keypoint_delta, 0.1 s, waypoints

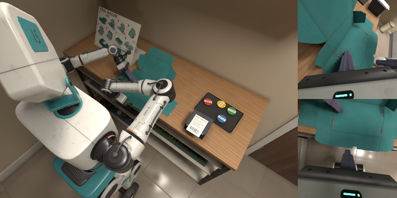R -173 885 565, 17 96 22, 78 0 -62, 0. L -114 882 737, 51 75 -42, -4 -46 -89, 0. Base. Camera 1701, -2 83 56, 100 2 0

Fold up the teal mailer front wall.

R504514502500501499499501499 L502516498496500498496504506 B500500500
